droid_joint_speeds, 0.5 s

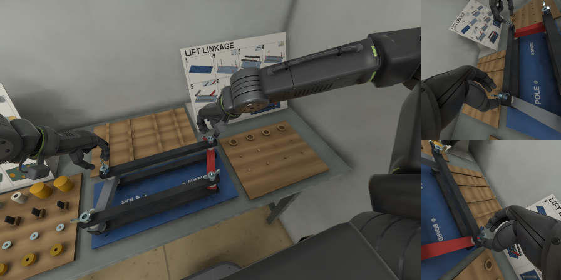R joints 121 54 -126 129 66 -47 56, 460 -149 149, -2 -2 -100, 88 47 -3, 21, tips 12 23 104, 20 57 105, 6 57 105, -8 34 55, -18 33 50. L joints 120 56 -127 121 93 -36 10, 466 151 150, -1 2 -100, -62 79 2, 21, tips 12 -22 104, 20 -56 105, 5 -57 105, -8 -34 55, -18 -33 50. Torso joints 654. Base. Head -20 50. Camera 125 -28 540, 60 -22 -77, -34 -94 0

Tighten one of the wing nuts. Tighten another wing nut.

[-0.73, -0.04, 0.81, -0.75, 1.74, -0.65, -3.31, 0.73, 0.000, 0.000, 0.000, 0.000, 0.000, 0.000, 0.000, 0.000, 0.000, 0.000, 0.000, 0.000, 0.000, 0.000, 0.000, -0.18, -0.35, 0.28, 0.25, -0.78, -1.22, 2.47, 0.74, 0.000, 0.000, 0.000, 0.000, 0.000, 0.000, 0.000, 0.000, 0.000, 0.000, 0.000, 0.000, 0.000, 0.000, 0.000, 0.001, 0.000, 0.000, 0.000, 0.00, 0.00]
